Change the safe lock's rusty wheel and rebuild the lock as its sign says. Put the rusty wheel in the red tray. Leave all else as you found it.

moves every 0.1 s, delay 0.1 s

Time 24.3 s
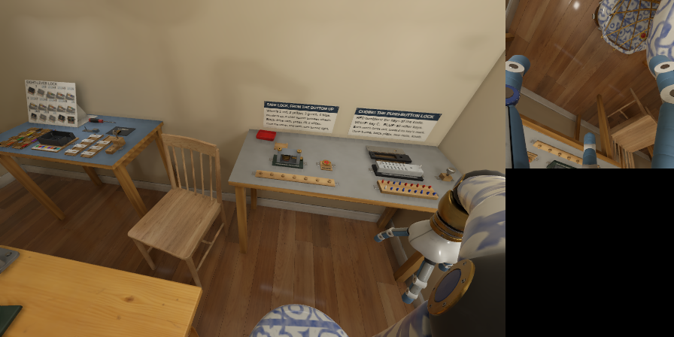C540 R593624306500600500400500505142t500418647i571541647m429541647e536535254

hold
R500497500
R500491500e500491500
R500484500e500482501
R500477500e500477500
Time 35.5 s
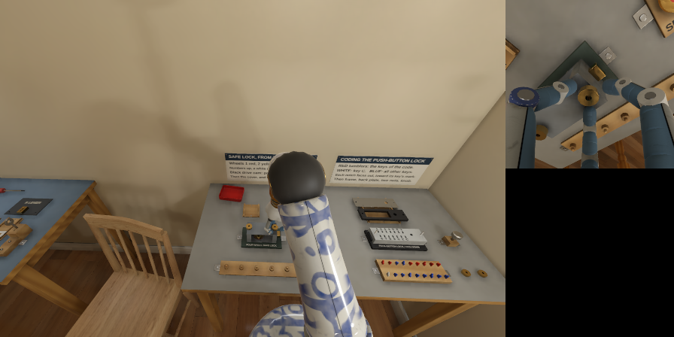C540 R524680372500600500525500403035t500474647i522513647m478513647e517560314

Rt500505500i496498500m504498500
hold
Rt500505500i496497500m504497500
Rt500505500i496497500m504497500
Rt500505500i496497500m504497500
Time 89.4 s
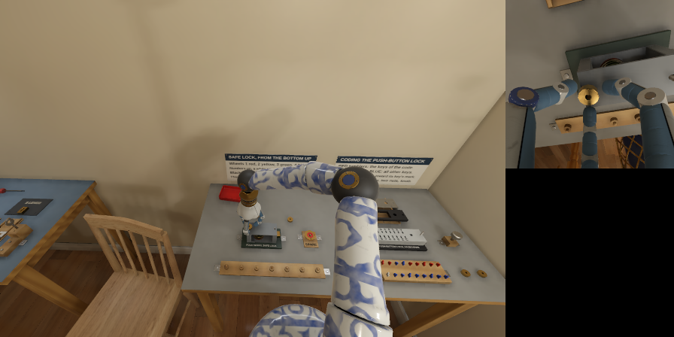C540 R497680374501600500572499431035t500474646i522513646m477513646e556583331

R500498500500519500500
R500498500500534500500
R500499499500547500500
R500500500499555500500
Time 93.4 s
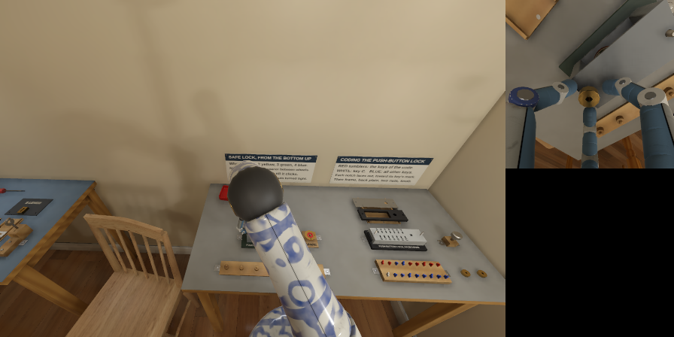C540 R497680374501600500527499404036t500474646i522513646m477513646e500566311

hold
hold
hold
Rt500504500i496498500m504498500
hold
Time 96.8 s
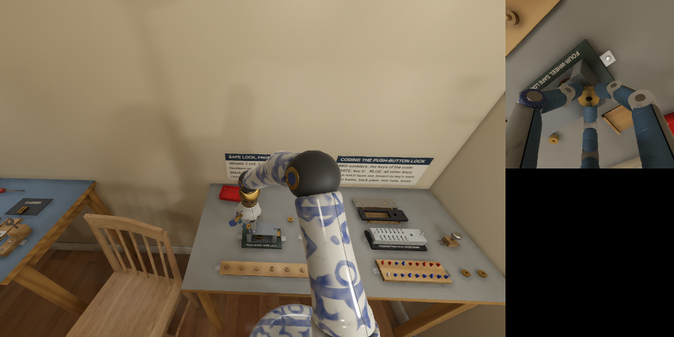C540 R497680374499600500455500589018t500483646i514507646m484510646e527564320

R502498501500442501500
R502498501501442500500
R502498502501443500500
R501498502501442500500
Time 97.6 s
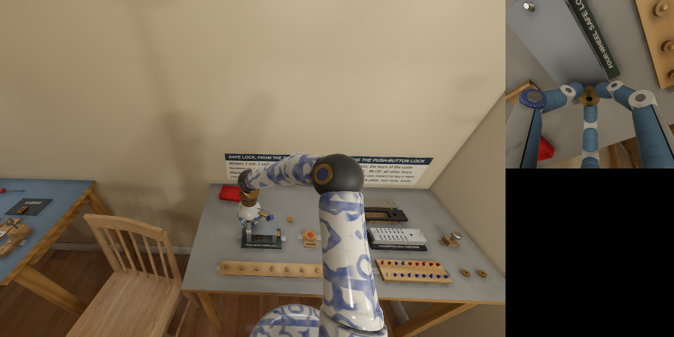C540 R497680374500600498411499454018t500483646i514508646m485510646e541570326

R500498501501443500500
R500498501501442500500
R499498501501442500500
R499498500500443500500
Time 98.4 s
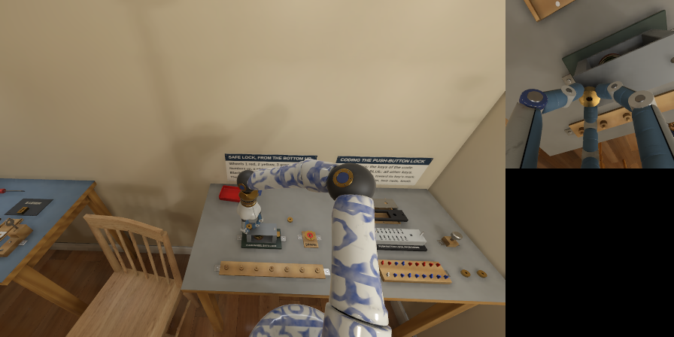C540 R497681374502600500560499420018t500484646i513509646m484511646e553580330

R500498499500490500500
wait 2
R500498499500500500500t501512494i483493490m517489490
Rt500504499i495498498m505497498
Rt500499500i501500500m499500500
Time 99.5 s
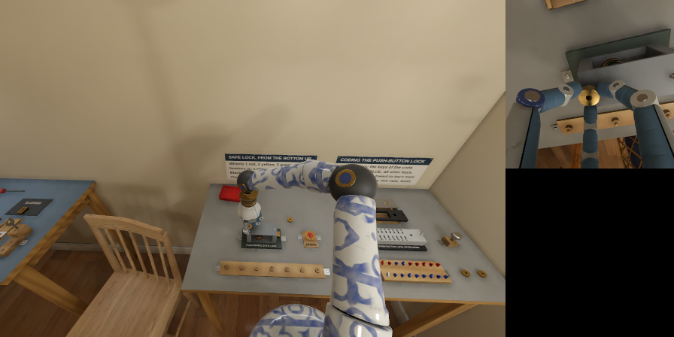C540 R497680374502600501571499430024t500480646i516510647m482512647e554580330

Rt500495500i505503500
Rt500498500
Ri501500500m499500500
hold
R500499500500503500500
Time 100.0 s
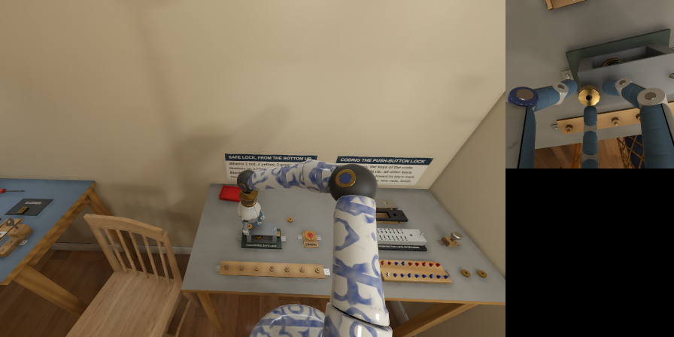C540 R497680374502600501571499430035t500474646i522513646m478513647e554580330

R500498500500513500500
R500498499500526500500
R500499499500541500500
R500499500499552500500
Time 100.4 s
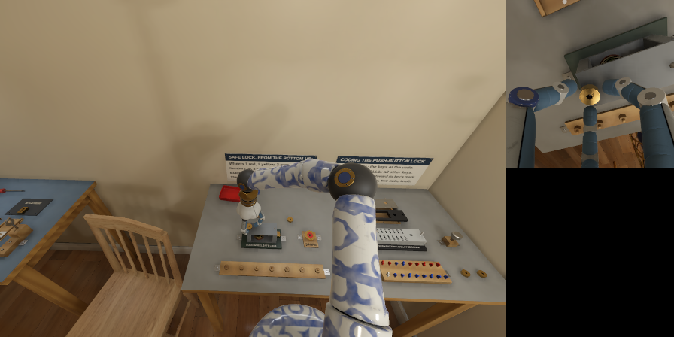C540 R497680374502600500556499417035t500474646i522513646m478513647e553579330

R500500500499557500500
R500500500500557500500e489491496
R500500500500558500500
R500500500499558500500
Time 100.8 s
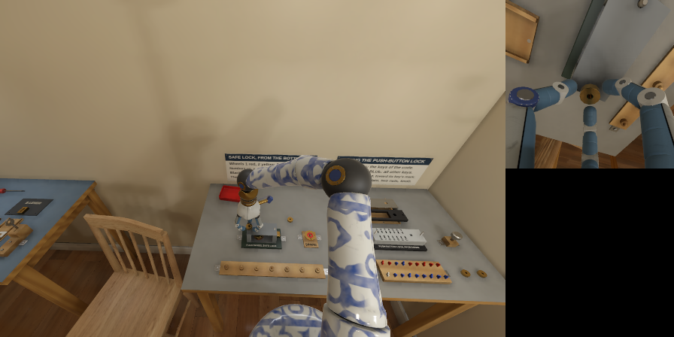C540 R497680374501600499490499401035t500474646i522513646m478513647e548574328

R500500500499558500500
R500499500499558500500
R501499499499559500500
R500500499500557500500
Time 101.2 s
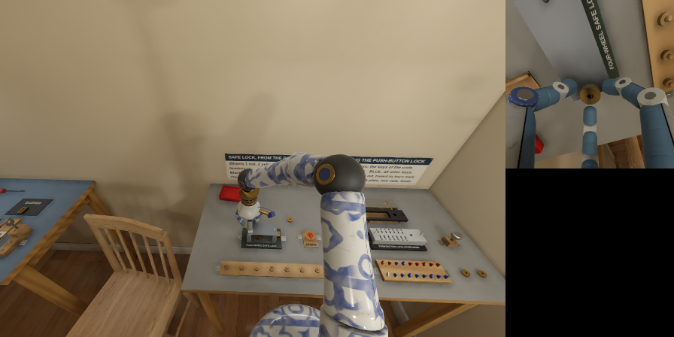C540 R497680374500600498412499452035t500474646i522513646m478513647e542570326

R500500500500557500500
R500500500499557500500
R501500500499557500500
R500500500499558500500
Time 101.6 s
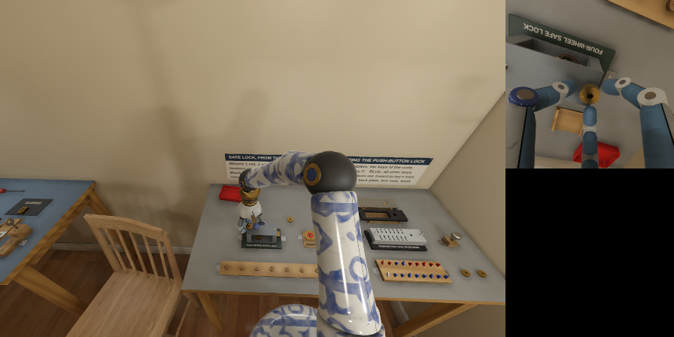C540 R497680374499600499406499535035t500474646i522513646m478513647e535566323

R500499499500558500500
R500500499500557500500
R501500500499558500500
R501500500499558500500e485497494
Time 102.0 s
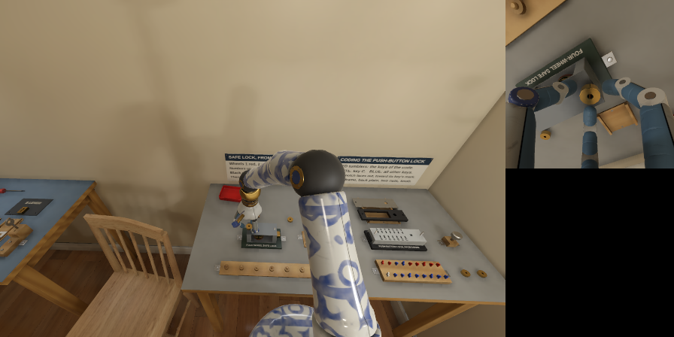C540 R497679374498600500454499589035t500474646i522513646m478513647e528563320

R500500499500558500500
R500500499500558500500
R500499500499558500500
R500500500499558500500
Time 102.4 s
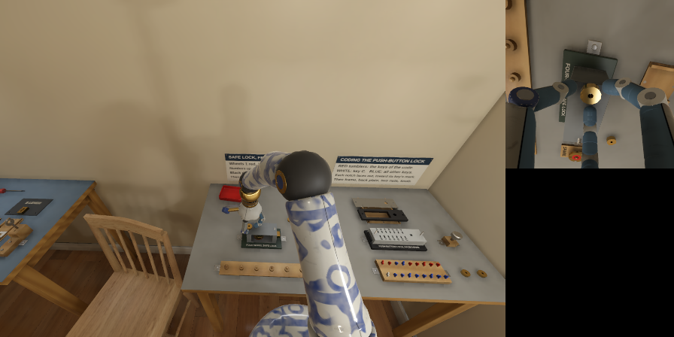C540 R497680374499600501538499593035t500474646i522513646m478513647e520562317

R500500500500558499500
R500500499500558499500
R500500500500558500500
R500500500500558500500
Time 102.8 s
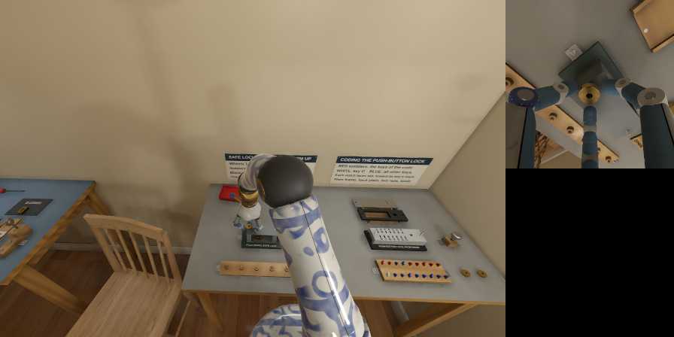C540 R498679374500600502595499532035t500474646i522513646m478513647e512562314

R500500500499557500500
R500500499499558500500e484505495
R501500499500558499500
R501500500500555499500
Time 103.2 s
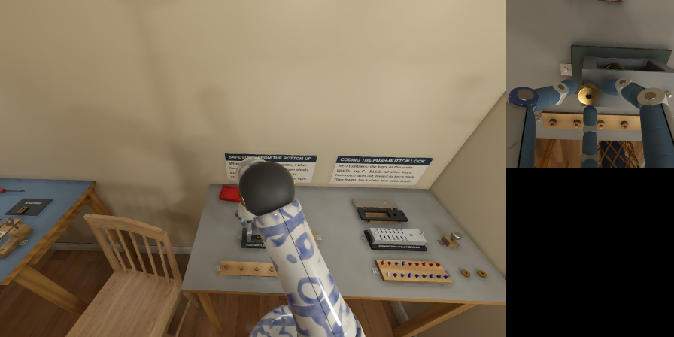C540 R498679374501600501581500441035t500474646i522513646m478513647e504564312

R500501500500544500500
R500502500500532500500
R500500500500517500500
hold
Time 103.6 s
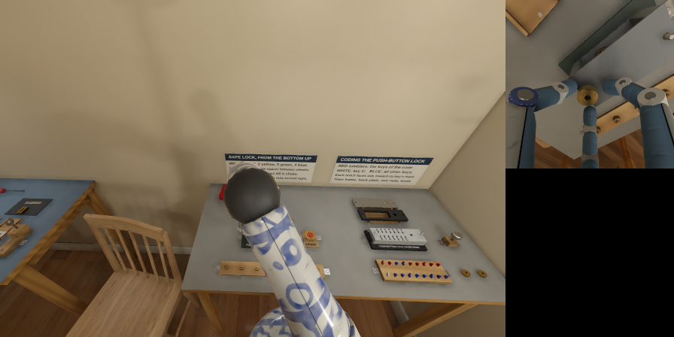C540 R498680373502600500527500404035t500474646i522513646m478513647e498566310

hold
Rm500499500
R500500501t500504500i496498500m504497500e495503499
Re493504499
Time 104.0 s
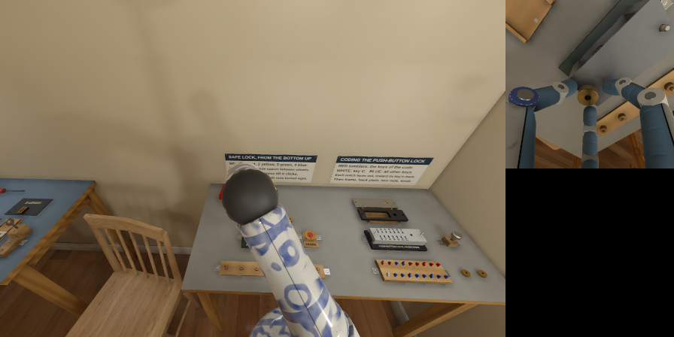C540 R498679374501600500522500402035t500474646i522513646m478513647e498566310

Rt500504500i496497500m505497500
Rt500504501i496497500m505497500
R500500500t500504501i496497500m505497500
Rt500504500i496498500m500500499
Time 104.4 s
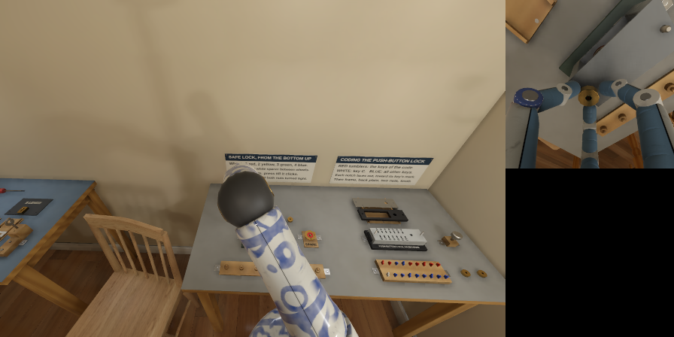C540 R498680374501600500522500402027t500478646i518511647m482510647e496567309

Rt500499499i495498500
Rt500503499i498499499m504498498
Rt500510496i491494495m514492494
R500500500500498500500t500516493i485491490m521488490
R500500500500488500500i484491490
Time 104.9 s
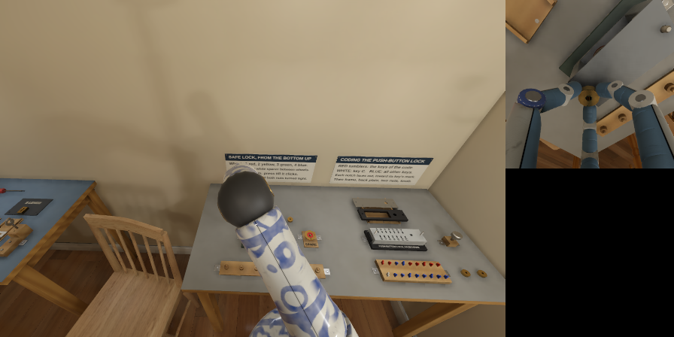C540 R497680374501600500522500402022t500480647i515509647m482510647e496567309

R500500500500475500500e503498501
R500499500500460500500i484490491
R500499500500449500500
R501499500501444500500t500515493i483489490m520490489
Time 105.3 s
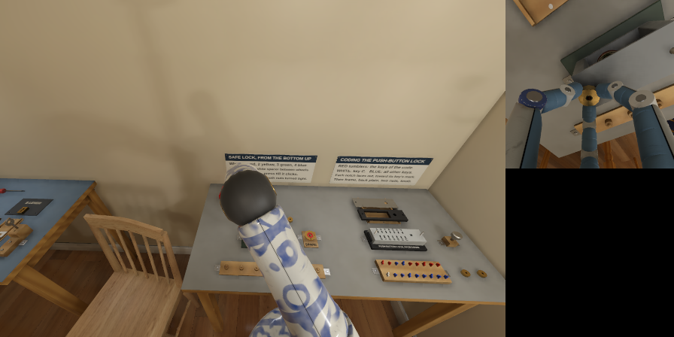C540 R497680374502600500546499411019t500482646i514509646m484509647e498566310

R500499500501442500500t500517492i481488488m522488487
R500499499500442500500t500519491i479487486m525487485
R500499499500442500500t500520490i478486485m525487484
R500499500500441501500
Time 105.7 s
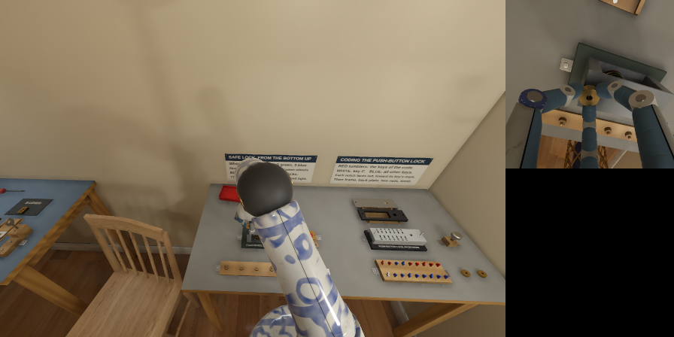C540 R497680374501600501599499484019t500482646i514508646m484508647e505564312

R500499499500442501500
R501499500500442500500
R501499500501441500500
R500499500501442500500
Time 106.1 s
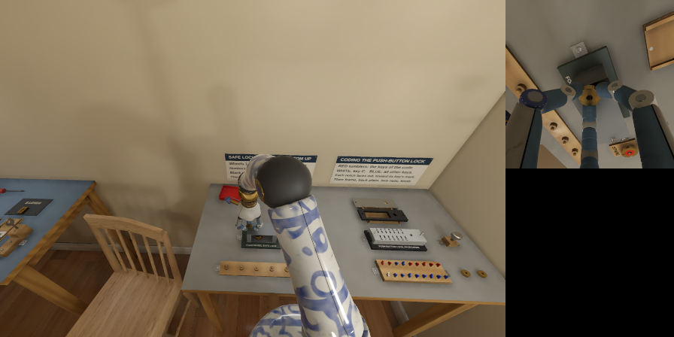C540 R497680374500600501576499565018t500482646i514508646m484508646e513562315

R500499500500442501500
R500499500500442500500
R501499500500443500500
R500499500500443500500
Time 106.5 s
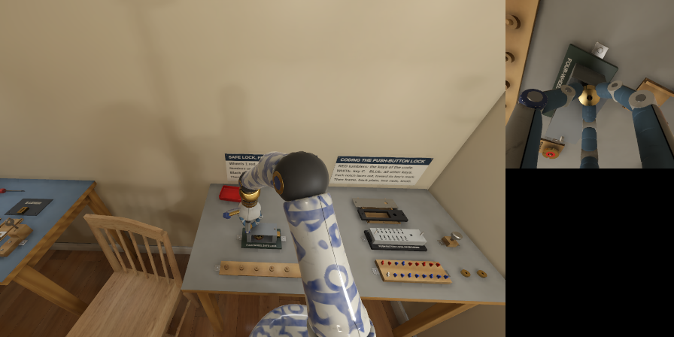C540 R497680374499600501500499600018t500482646i514508646m484508646e521563318

R500499500500443500500
R500498500500442501500t500519490i477485484m525488485
R500498500500442501500
R500499500501441500500
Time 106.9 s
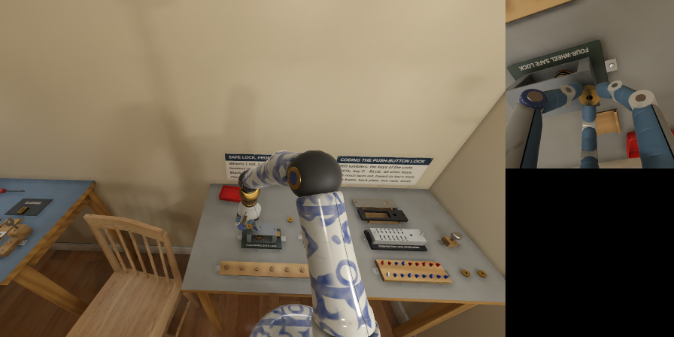C540 R497680374499600499425500567019t500482646i514508646m484508646e528564321

R500499500501442500500
R500498500500442500500
R500498500500443500500
R500498500501442500500
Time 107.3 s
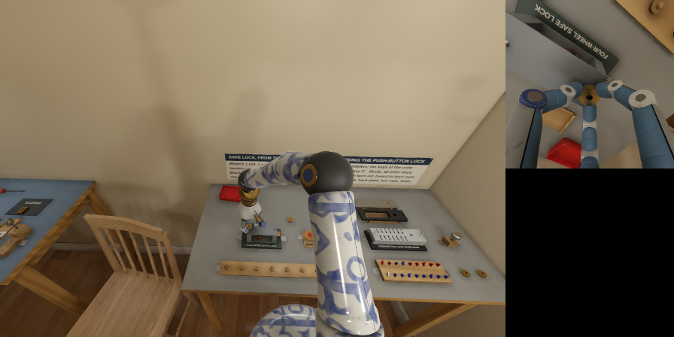C540 R497680374500600498401500487019t500482646i515508646m485509646e535567323

R500498500501442500500
R500498500500442500500e518511507
R500498500500442500500
R500498500500441501500
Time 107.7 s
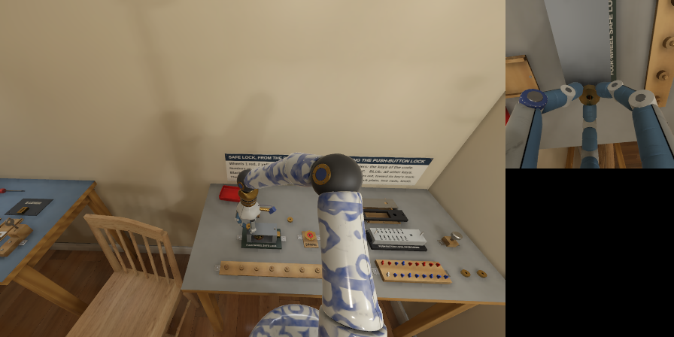C540 R497680374501600499436500423019t500482646i515508646m485509647e542571326

R500498500501442500500
R500498500501442500500e517512505
R500498500501444500500
R500498500500454500500
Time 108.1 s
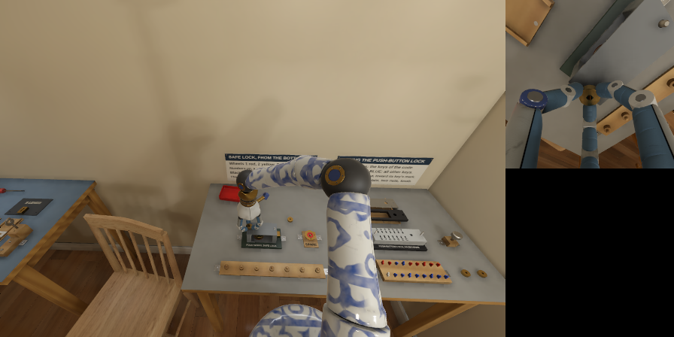C540 R497680374502600500517499402019t500483646i515508646m484509647e549575329

R500498500500467500500
R500498500500482500500
hold
hold
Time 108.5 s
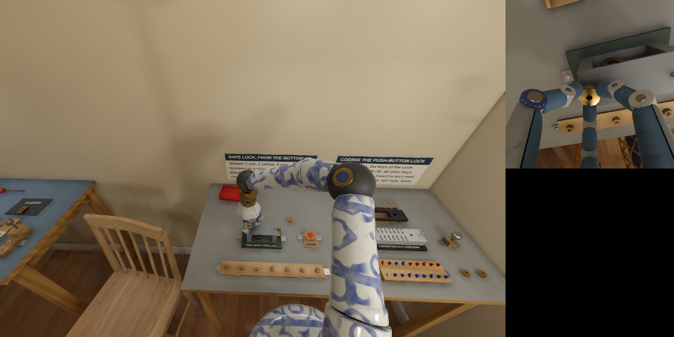C540 R497680374502600500570499429019t500483646i514508646m484509647e552578330

Rt500514493i482488488m520491489
Rt500505498i493496497m507497497
Rt500499500i501500500m499500500
Rt500499500i501501500m499500500
Rt500498500i501501500m499500500
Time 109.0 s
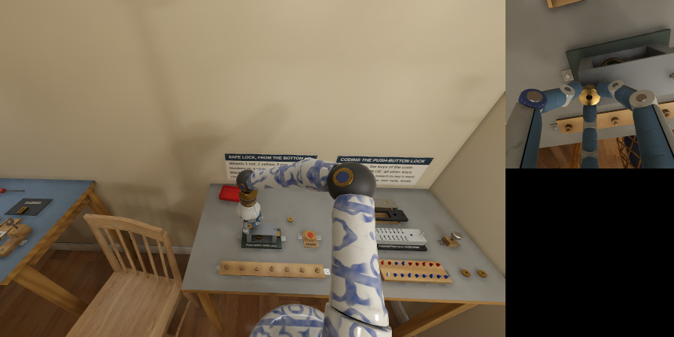C540 R497680374502600500571499430022t500481647i516509647m483510647e552578330

Rt500498499i501501499m499501499
Rt500495499i505503499m495503499
Rt500495500i506503500m495503499
Rm496502500
hold
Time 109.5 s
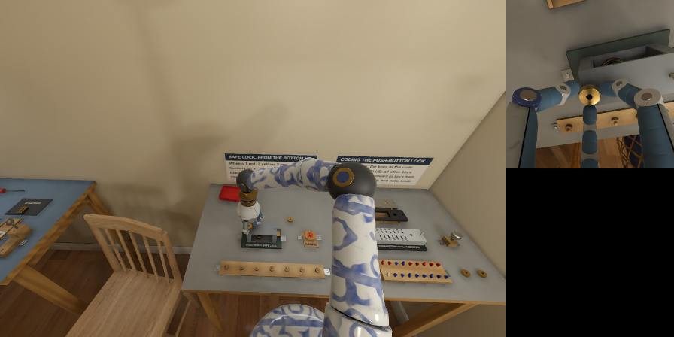C540 R497679374502600501571499430031t500476646i520512646m479512646e552578330

hold
hold
R500499500500502500500
R500498500500511500500
R500498500500524500500
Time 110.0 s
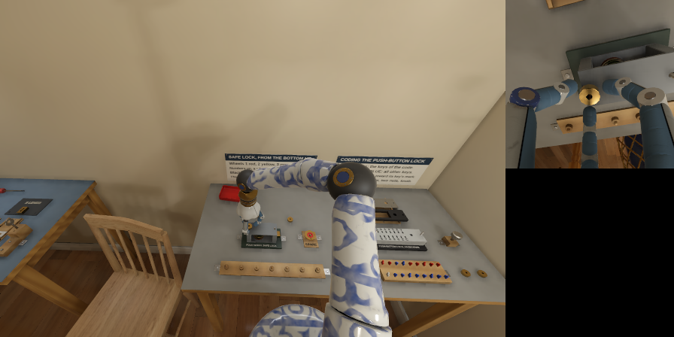C540 R497679374502600501571499430035t500475646i522513647m477513647e552578330

R500499500500540500500
R500500500500552500500e491492497
R500500500499556500500
R500500500499557500500
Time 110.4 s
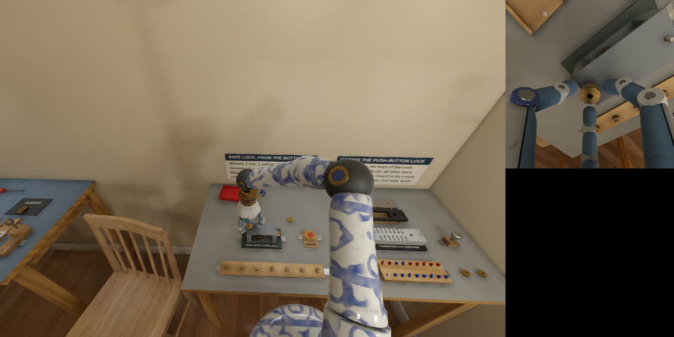C540 R497679374502600500534499406035t500475646i522513647m477513647e549575328

R500499500500558500500
R500499500500558500500
R501500500500558500500
R500500500499558500500
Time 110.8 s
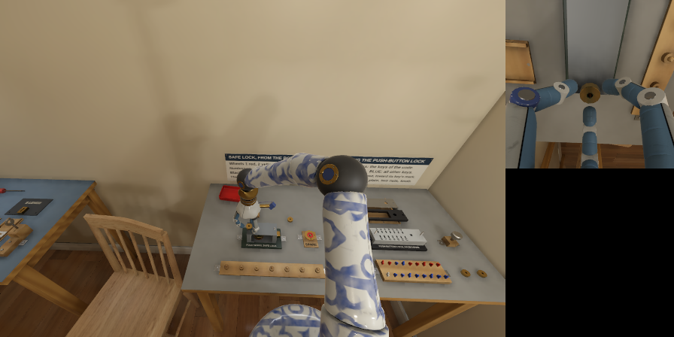C540 R497679374501600499453500412035t500475646i522513647m477513647e543571326

R500500499499558500500
R500499500499557500500
R500500500500558500500
R500500500500559500500
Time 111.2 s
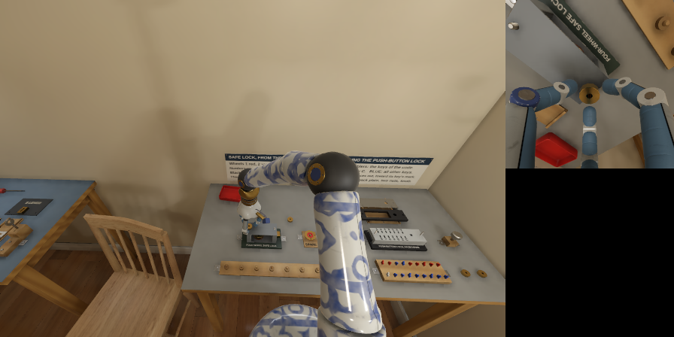C540 R497679374500600498402499478035t500475646i522513647m477513647e537567324

R501500499499557500500
R500499500499558500500
R500500500500557500500
R500500500500557500500
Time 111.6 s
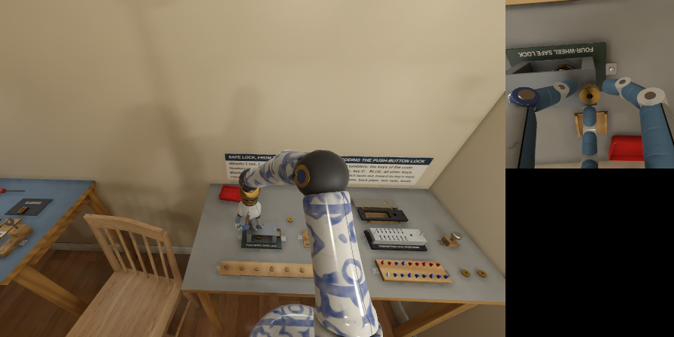C540 R497679374498600499420499559035t500475646i522513647m477513647e530564321

R501500499499558500500
R501500500499558500500
R500500500500558500500
R500500499500558500500
